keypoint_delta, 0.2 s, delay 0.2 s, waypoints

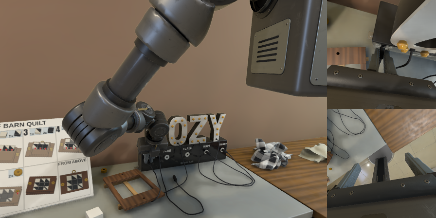R 465 21 652, 0 100 0, 100 0 -4, 110. L -54 370 804, -18 86 47, 94 0 35, 12. Camera 432, 0 19 98, 100 -2 0

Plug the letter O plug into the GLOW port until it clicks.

R501500499499500500499500501 L499500500513500504490500496
